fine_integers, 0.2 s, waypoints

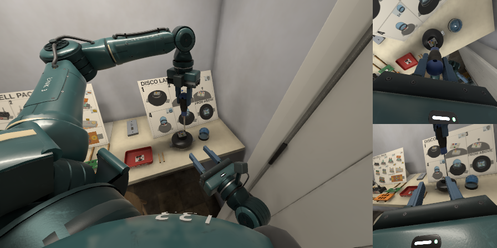R 345 154 140, 41 91 0, 91 -41 0, 50. L 464 299 242, -1 -1 -100, 13 -99 1, 33. Base. Head 33 40. Camera 100 47 494, 64 42 -64, 55 -83 0
34465,15397,14003,-15130,-9759,-15118,4975,46390,29868,24197,31282,2022,-127,3252,0,0,0,5833,6993

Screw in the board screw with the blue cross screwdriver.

34469,15414,13963,-15125,-9763,-15129,4975,46307,29819,24237,29883,9674,-165,22,5,-2,-2,5826,6993
